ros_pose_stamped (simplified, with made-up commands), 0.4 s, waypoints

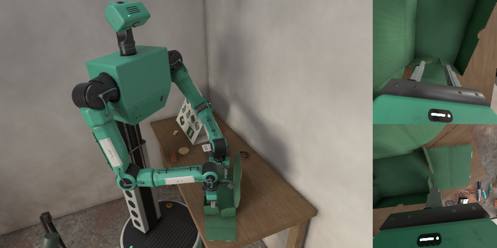R 482 -41 92, 2 2 -100, 50 -87 -1, 0. L 405 168 74, 1 -2 -100, -88 -48 0, 53. Base. Camera 910 -731 1016, -54 68 -50, 81 57 -9
right_pose: {position: {x: 0.4821, y: -0.0411, z: 0.0918}, orientation: {x: -0.966, y: -0.259, z: -0.014, w: 0.009}}
right_gripper: {position: 0.0000}
left_pose: {position: {x: 0.4050, y: 0.1681, z: 0.0740}, orientation: {x: 0.861, y: -0.508, z: 0.009, w: 0.004}}
left_gripper: {position: 0.0528}
base: {forward: 0.0000, left: 0.0000, turn_left: 0.000}

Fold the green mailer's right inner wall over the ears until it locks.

right_pose: {position: {x: 0.5454, y: -0.1098, z: 0.0904}, orientation: {x: -0.969, y: -0.249, z: -0.004, w: 0.005}}
left_pose: {position: {x: 0.3985, y: 0.1699, z: 0.0614}, orientation: {x: 0.860, y: -0.511, z: 0.001, w: 0.004}}
left_gripper: {position: 0.0558}
base: {forward: 0.0001, left: 0.0001, turn_left: 0.000}
